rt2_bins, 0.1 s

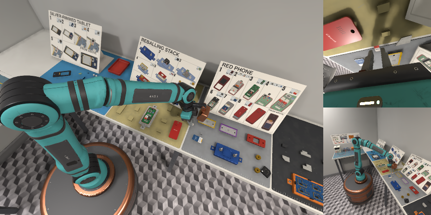R 581 -353 26, 7 -36 -93, 98 20 0, 22. Camera 108 -433 780, 49 29 -82, 58 -81 6

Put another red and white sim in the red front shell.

0 128 128 127 128 128 128 204
